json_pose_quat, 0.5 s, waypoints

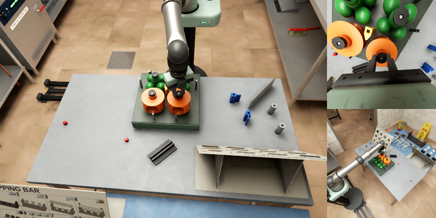R 769 0 163, 1 0 -100, -46 89 -1, 29. Base. Camera 1370 47 912, -56 -11 -82, -10 99 -7
{"arm": {"position": [0.769, 0.000, 0.163], "rotation": [0.002, -0.235, 0.972, -0.003], "gripper": 0.029}, "base": [0.000, 0.000, 0.000]}

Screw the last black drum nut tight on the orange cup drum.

{"arm": {"position": [0.771, 0.000, 0.162], "rotation": [0.003, 0.304, 0.953, 0.001], "gripper": 0.020}}
